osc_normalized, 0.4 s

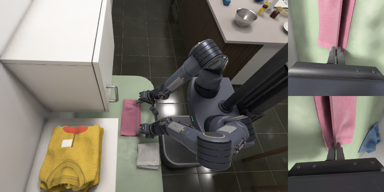R 502 -72 831, 60 -14 -79, 80 1 60, 3. L 503 129 832, 59 -13 -80, -80 0 -60, 3. Base. Camera 564 425 1735, -10 -51 -85, -100 4 9

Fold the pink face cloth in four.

[-0.020, 0.002, -0.006, 0.003, 0.007, 0.002, 1.00, -0.021, 0.004, -0.010, 0.000, 0.000, 0.000, 1.00, 0.000, 0.000, 0.000]
